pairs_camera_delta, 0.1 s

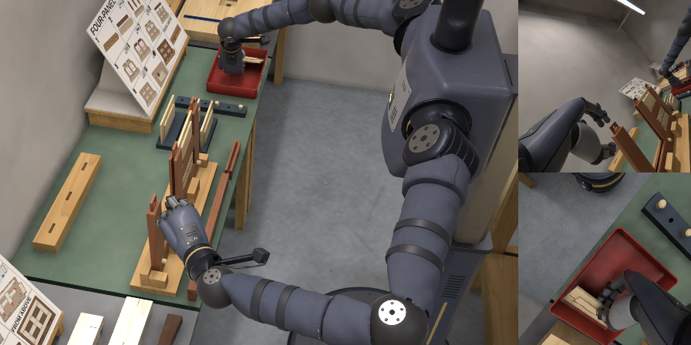R -59 -358 2132, 11 -25 96, -12 96 27, 1, tips 14 35 124, 24 52 125, 6 52 126, -10 43 56, -22 42 51. L -159 98 1320, -37 3 93, 28 96 9, 35, tips 15 -22 125, 24 -72 126, 6 -72 125, -9 -40 66, -21 -39 60. Camera 2125, 5 -70 -71

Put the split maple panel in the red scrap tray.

R: position x=+0 y=+1 z=-1 rotation rx=+0.1 ry=+0.0 rz=+0.0 grip=-1 thumb thumb_x=+0 thumb_y=-1 thumb_z=+1 index index_x=-1 index_y=+1 index_z=+0 middle middle_x=+0 middle_y=+1 middle_z=+0 ring ring_x=+0 ring_y=+0 ring_z=+0 little little_x=+0 little_y=+0 little_z=+0 | L: position x=+0 y=+0 z=+0 thumb thumb_x=+0 thumb_y=+0 thumb_z=+0 index index_x=+0 index_y=+1 index_z=+0 middle middle_x=+0 middle_y=+1 middle_z=+0 ring ring_x=+0 ring_y=+0 ring_z=+0 little little_x=+0 little_y=+0 little_z=+0
